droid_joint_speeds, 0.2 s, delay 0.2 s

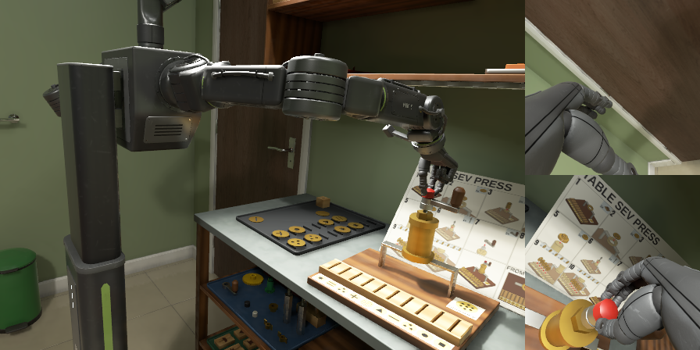R joints 110 85 -117 87 85 -48 11, 507 -536 1095, -3 0 -100, 99 -12 -2, 19, tips 12 23 104, 21 54 106, 5 55 105, -8 34 49, -18 34 44. L joints 116 129 -84 117 77 -64 10, 294 608 1241, 31 14 -94, -85 -40 -34, 81, tips 13 10 103, 18 -89 104, 3 -90 105, -11 -90 102, -24 -88 86. Torso joints 841. Base. Camera -287 -917 1304, 60 76 -24, 79 -60 6

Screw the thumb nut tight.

[-0.06, -0.22, 0.00, 0.00, -0.26, -0.55, 1.08, 0.96, 0.000, 0.000, 0.000, 0.000, 0.000, 0.000, 0.000, 0.000, 0.000, 0.000, 0.007, -0.006, -0.001, 0.005, -0.005, 0.00, 0.00, 0.00, 0.00, 0.00, 0.00, 0.00, 0.00, 0.000, 0.000, 0.000, 0.000, 0.000, 0.000, 0.000, 0.000, 0.000, 0.000, 0.000, 0.000, 0.000, 0.000, 0.000, 0.000, 0.000, 0.000, 0.00]
